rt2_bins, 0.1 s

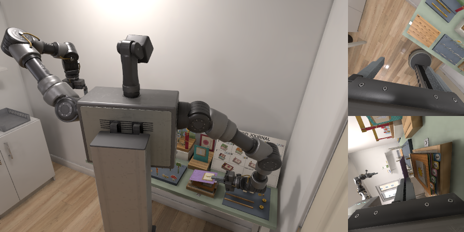R 289 -393 895, 33 93 -17, -6 -16 -98, 3. L 425 436 1292, 0 0 -100, 0 -100 0, 110. Base. Camera -719 -216 1797, 89 6 -45, 8 -100 3

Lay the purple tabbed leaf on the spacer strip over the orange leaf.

0 127 128 126 128 128 128 255 128 128 128 128 128 128 0 128 128 128
